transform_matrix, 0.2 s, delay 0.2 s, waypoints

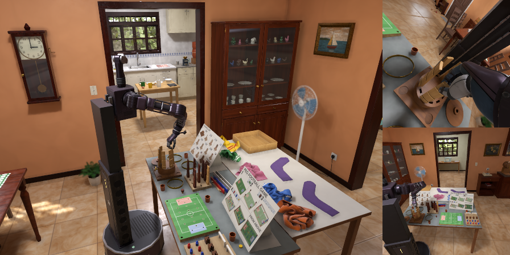R 352 -148 216, 4 -5 -100, -100 7 -4, 3, tips 15 34 104, 18 51 104, 4 48 102, -9 34 56, -18 33 50. Base. Camera -534 -1723 1127, 52 77 -38, 82 -57 -2
matrix: -0.067 -0.997 0.035 0.352 -0.997 0.066 -0.049 -0.148 0.047 -0.038 -0.998 0.216; gripper: 0.003; thumb: 0.015 0.034 0.104; index: 0.018 0.051 0.104; middle: 0.004 0.048 0.102; ring: -0.009 0.034 0.056; little: -0.018 0.033 0.050
base: 0.000 0.000 0.000

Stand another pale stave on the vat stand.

matrix: -0.067 -0.997 0.035 0.352 -0.997 0.065 -0.049 -0.148 0.046 -0.038 -0.998 0.222; gripper: 0.015; thumb: 0.014 0.025 0.104; index: 0.018 0.058 0.105; middle: 0.004 0.056 0.103; little: -0.018 0.033 0.051
base: 0.000 0.000 0.001
